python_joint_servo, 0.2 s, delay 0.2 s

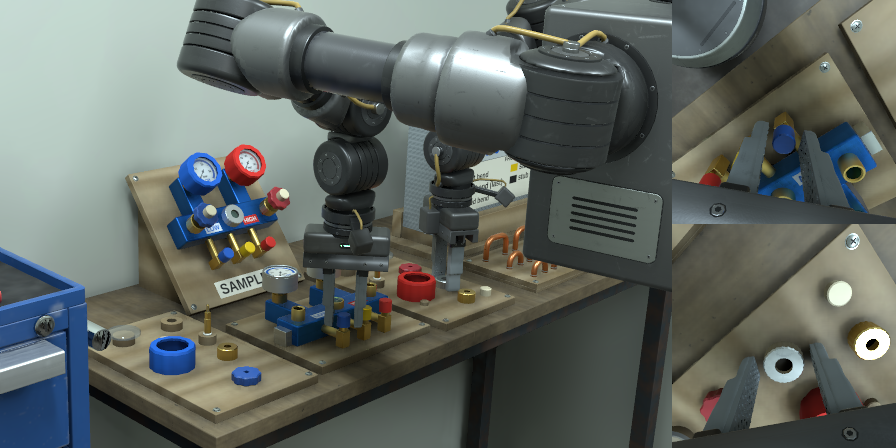R joints 92 32 -116 117 -67 -10 119, 435 -228 14, 0 0 -100, -80 60 0, 45. L joints 95 8 -114 112 -66 -4 134, 424 72 43, 0 0 -100, 85 53 0, 28. Torso joints 677. Base. Camera -340 1237 595, 53 -79 -29, -82 -57 4
right.servo_j([1.599, 0.561, -2.032, 2.039, -1.161, -0.172, 2.079])
right.gripper.move(0.045)
left.servo_j([1.664, 0.142, -1.987, 1.956, -1.158, -0.064, 2.336])
left.gripper.move(0.028)
torso.move(0.677)
base.move(0.000, 0.000, 0.000)

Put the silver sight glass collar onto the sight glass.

right.servo_j([1.605, 0.562, -2.029, 2.044, -1.165, -0.167, 2.083])
right.gripper.move(0.022)
left.servo_j([1.669, 0.143, -1.984, 1.960, -1.160, -0.059, 2.339])
